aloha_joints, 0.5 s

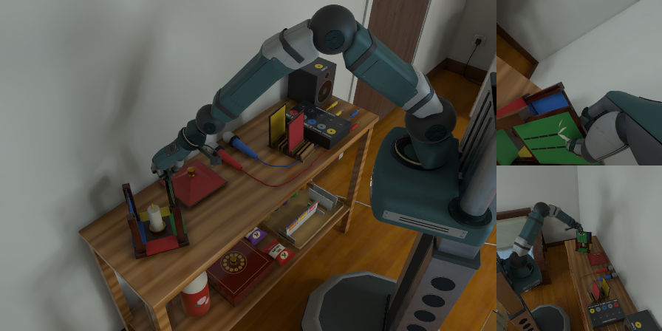R joints -18 44 94 -1 -31, 692 198 242, 26 -24 -94, 74 67 3, 1, tips 15 39 124, 24 55 125, 6 55 125. Torso joints 750. Camera 180 909 1052, 26 -69 -68, -94 -35 -1
[-0.311, 0.760, 1.638, -0.013, -0.540, 0.01, 0.015, 0.039, 0.124, 0.024, 0.055, 0.125, 0.006, 0.055, 0.125, 0.750]

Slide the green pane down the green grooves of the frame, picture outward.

[-0.308, 0.932, 1.600, -0.148, -0.543, 0.00, 0.015, 0.046, 0.121, 0.023, 0.051, 0.124, 0.006, 0.051, 0.123, 0.750]
